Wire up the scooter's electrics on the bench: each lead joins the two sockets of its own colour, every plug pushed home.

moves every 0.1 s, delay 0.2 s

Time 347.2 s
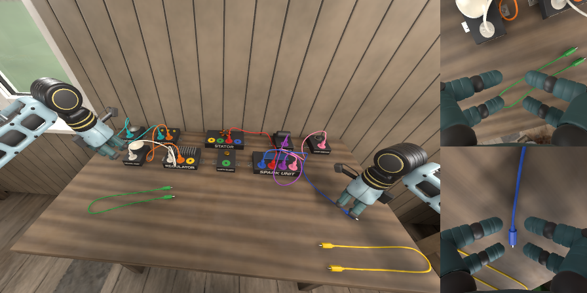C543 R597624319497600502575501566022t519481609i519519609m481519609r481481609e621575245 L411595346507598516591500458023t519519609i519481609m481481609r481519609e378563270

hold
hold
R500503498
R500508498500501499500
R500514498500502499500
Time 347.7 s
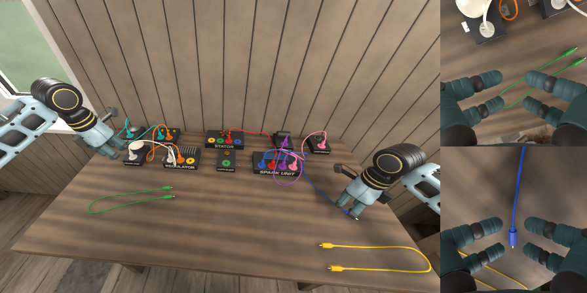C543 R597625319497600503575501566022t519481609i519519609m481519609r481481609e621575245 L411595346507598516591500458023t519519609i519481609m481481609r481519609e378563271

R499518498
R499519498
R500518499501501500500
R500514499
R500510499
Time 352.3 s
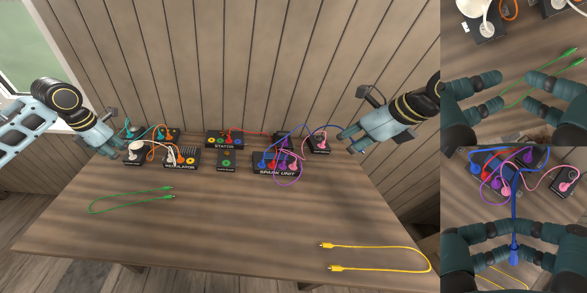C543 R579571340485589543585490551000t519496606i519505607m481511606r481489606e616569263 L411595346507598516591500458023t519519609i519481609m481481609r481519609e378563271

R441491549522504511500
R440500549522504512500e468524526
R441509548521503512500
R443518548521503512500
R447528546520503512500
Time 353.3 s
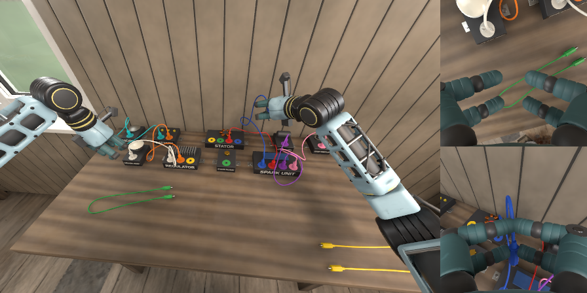C543 R533573382470543585593495536000t519496606i519505607m481511606r481489606e590587282 L411594346507598516591500458023t519519609i519481609m481481609r481519609e378563270

R468562530512501507500e457524498
R472558524510500504500
R479547517
R486534511
R492520505
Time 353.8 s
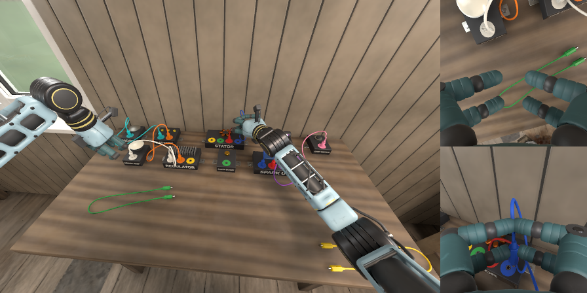C543 R518597398467522592594500534000t519496606i519505607m481511606r481489606e573599281 L412595346507598516591500458023t519519609i519481609m481481609r481519609e378563270

hold
hold
hold
hold
hold
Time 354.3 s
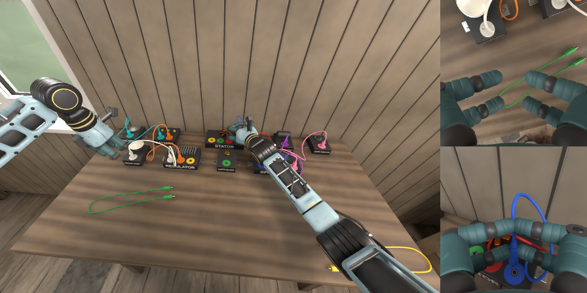C543 R514606401466519592594499534000t519496606i519505607m481511606r481489606e566600281 L412595346507598516591500458023t519519609i519481609m481481609r481519609e378563270

hold
R502499499
hold
hold
R501499499
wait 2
R501503499
R501506499
R501509498
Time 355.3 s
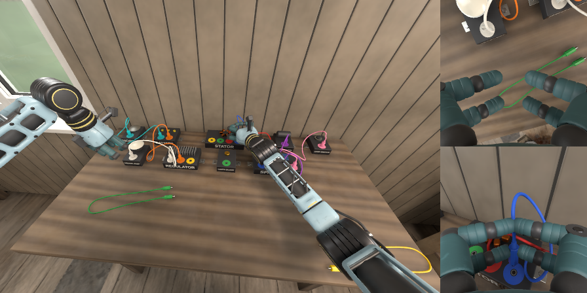C543 R514606401466519592594499534000t519496606i519505607m481511606r481489606e566600281 L412595346507598516591500458023t519519609i519481609m481481609r481519609e378563270

R501509498
R501509498501500499500
R501508499
R501508499
R500506500
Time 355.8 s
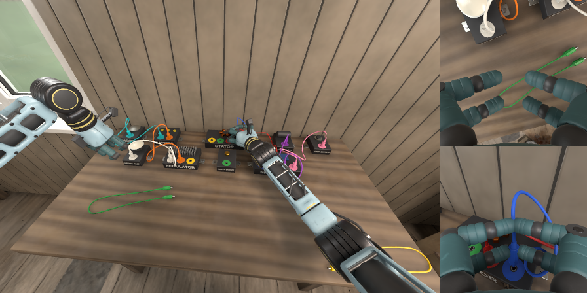C543 R514610401467519592594499534000t519496606i519505607m481511606r481489606e565601281 L412595346507598516591500458023t519519609i519481609m481481609r481519609e378563270

R500505500
R500504500
R501504499
R501504498
hold
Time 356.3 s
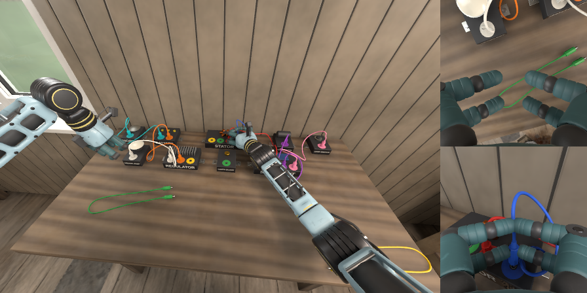C543 R514613401467519592594498534000t519496606i519505607m481511606r481489606e564602281 L412595346507598516591500458023t519519609i519481609m481481609r481519609e378563270

hold
hold
R502506497499500500500
R502509495
R502512494
R503513495
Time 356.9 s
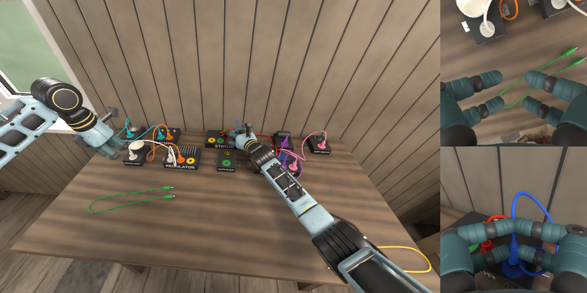C543 R514613401466519592594498534000t519496606i519505607m481511606r481489606e564602281 L412595346507598516591500458023t519519609i519481609m481481609r481519609e378563271

R503514496m500479479
R503514497
R503516497
R503517498
hold
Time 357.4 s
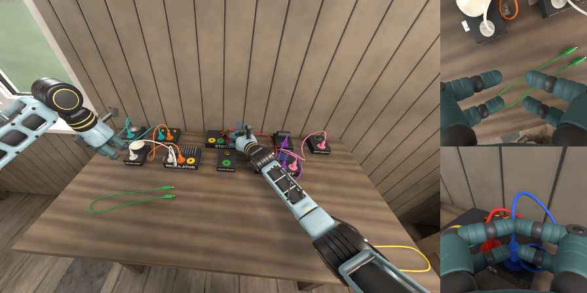C543 R514615401466519592594498535000t519496606i519505607m481511606r481490606e564603280 L412595347507598516591500458023t519519609i519481609m481481609r481519609e378563272

Rr500520480
hold
hold
R502510499t500511489i500482481m500481482r500518483 L507502499500502500500
R501506499t500502496i500493492m500490492r500509493 L513505497500506501500
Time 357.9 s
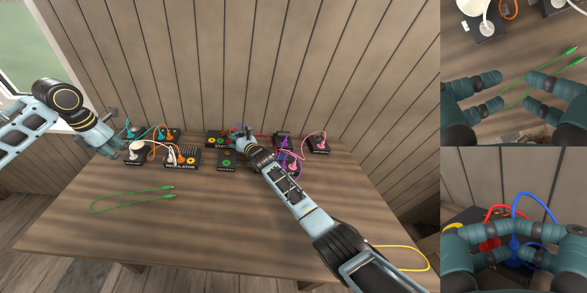C543 R514616401466519592594498535000t519496606i519505607m481511606r481491606e564603281 L412595347507598516591500458023t519519609i519481609m481481609r481519609e378564272

R501504499t500490502i500508501m500503501r500496501 L520507494500517503500
R501502499t500486503i500514503m500508503r500490503 L524508492501529506500
R501501499t500485503i500516503m500509503r500489503 L526508489501541508500
Ri500514503m500508503r500490503 L527508486501548508500
R502500497t500497500i500509501r500496501 L525508485500552508500
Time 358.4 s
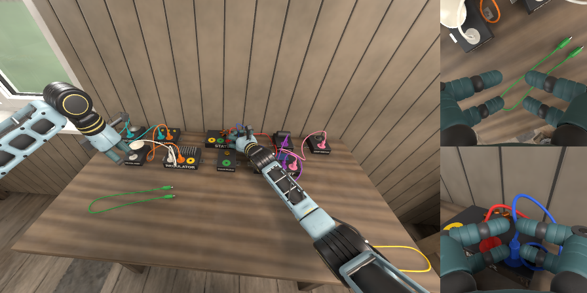C543 R514616400466520592594498535011t519486608i519512608m481515608r481486607e565603279 L418597344507599515579504438023t519519609i519481609m481481609r481519609e379564272

R503497494i500501500m500501500r500500501 L523507483500553508500
R504496490t500502500i500498500r500501500 L521507483500554508500
R505495486m500498499r500501500 L519507484500555508500
R507487480i500498500e518506489 L517507485499555508500
R510474476500500500500e525504488 L514507485499555507500
